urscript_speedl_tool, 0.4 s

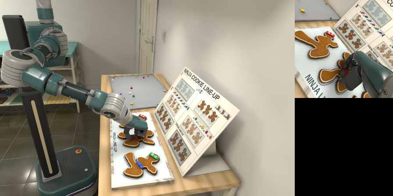R -24 533 644, -1 100 0, 84 0 54, 1, tips 18 34 107, 19 56 108, 7 45 65, -10 41 58, -21 41 53. Base. Camera 554, 2 46 89, 100 -5 0

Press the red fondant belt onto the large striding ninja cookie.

speedl(in_tool([0.011, 0.003, -0.048, 0.00, 0.00, -0.05]), a=5)
rq_move(230)
set_thumb([0.000, -0.018, 0.001])
set_index([-0.002, 0.020, 0.000])
set_middle([0.000, -0.001, 0.004])
set_ring([0.000, 0.000, 0.003])
set_little([0.000, 0.000, 0.000])
set_base([0.000, 0.000, 0.000])
